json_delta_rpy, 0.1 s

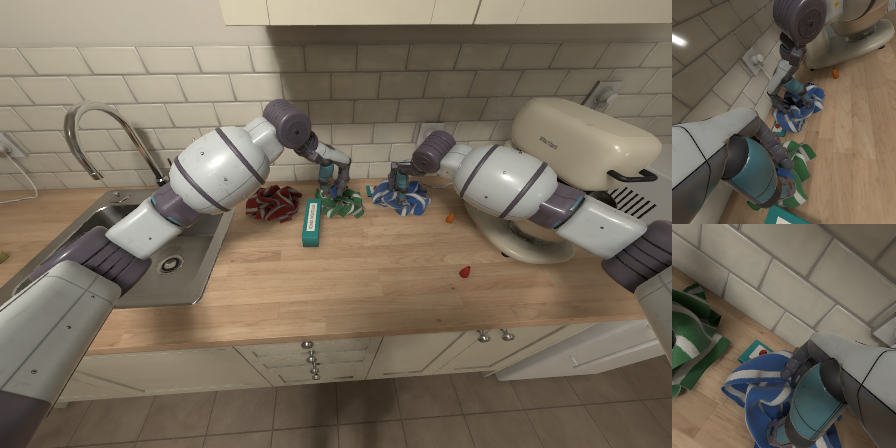R 833 -285 946, 0 1 -100, 100 0 0, 66, tips 21 15 153, 30 102 155, 6 101 155. L 749 -48 1038, 1 1 -100, -58 81 0, 11, tips 22 -41 153, 31 -72 155, 6 -73 155. Base. Head -5 45. Camera 194 -7 1449, 70 -6 -71, -9 -100 0

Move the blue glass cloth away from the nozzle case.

{"right": {"grip": 0.48, "middle": {"middle_x": 0.0, "middle_y": -1.0, "middle_z": 0.1}}, "left": {"grip": 0.00}}
